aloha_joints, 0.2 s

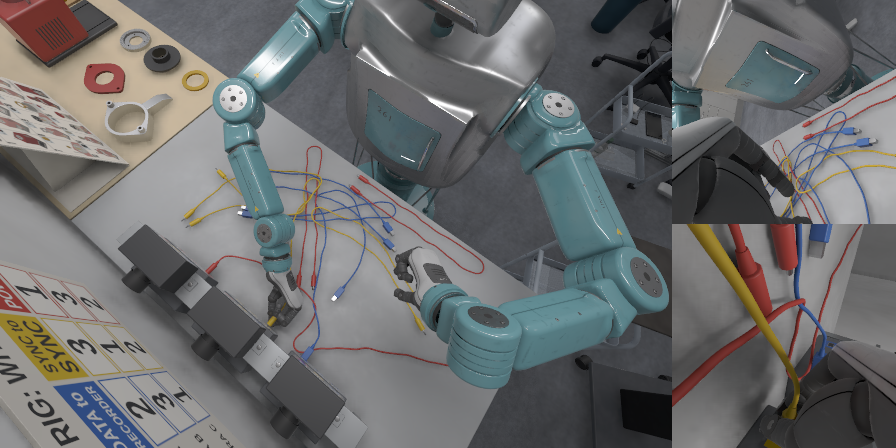R joints 87 13 -100 72 29 -22 -16, 685 40 26, 83 -1 -56, -6 99 -11, 0, tips 22 47 121, 17 53 124, 6 44 70. L joints 105 49 -73 88 131 -100 -101, 487 208 253, 18 -25 -95, 81 58 0, 12, tips 15 -28 124, 15 -66 126, 6 -43 74. Torso joints 193. Base. Camera 659 174 809, -31 -20 -93, -62 78 4
[1.837, 0.856, -1.270, 1.538, 2.291, -1.737, -1.760, 0.12, 0.015, -0.028, 0.124, 0.015, -0.066, 0.126, 0.006, -0.043, 0.074, 1.516, 0.226, -1.740, 1.257, 0.512, -0.380, -0.288, 0.00, 0.022, 0.047, 0.121, 0.017, 0.053, 0.124, 0.006, 0.044, 0.070, 0.193, 0.000, 0.000, 0.000]

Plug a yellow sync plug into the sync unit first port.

[1.837, 0.857, -1.270, 1.542, 2.291, -1.735, -1.759, 0.12, 0.016, -0.027, 0.124, 0.015, -0.066, 0.125, 0.007, -0.044, 0.074, 1.511, 0.232, -1.720, 1.267, 0.493, -0.391, -0.279, 0.00, 0.020, 0.071, 0.108, 0.023, 0.023, 0.107, 0.006, 0.044, 0.068, 0.193, 0.000, 0.000, 0.000]
